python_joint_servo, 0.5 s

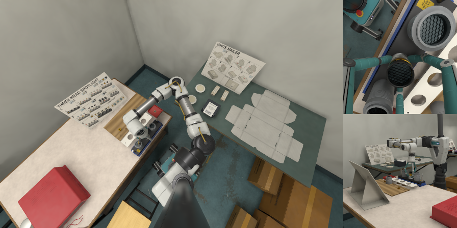R joints 96 30 -93 119 -93 88 -101, 385 -15 59, 1 0 -100, 98 17 1, 35, tips 0 -24 197, 20 12 198, -21 12 195. Torso joints 251. Base. Camera 125 -45 989, 26 -25 -93, -70 -71 0
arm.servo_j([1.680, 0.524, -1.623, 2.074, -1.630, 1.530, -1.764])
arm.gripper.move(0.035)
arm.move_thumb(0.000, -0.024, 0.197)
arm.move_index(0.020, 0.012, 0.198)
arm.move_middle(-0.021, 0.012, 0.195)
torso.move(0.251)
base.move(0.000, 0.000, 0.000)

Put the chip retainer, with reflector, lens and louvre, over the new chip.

arm.servo_j([1.680, 0.531, -1.617, 2.079, -1.623, 1.529, -1.766])
arm.gripper.move(0.020)
arm.move_thumb(0.000, 0.006, 0.187)
arm.move_index(-0.017, -0.010, 0.181)
arm.move_middle(0.017, -0.010, 0.181)
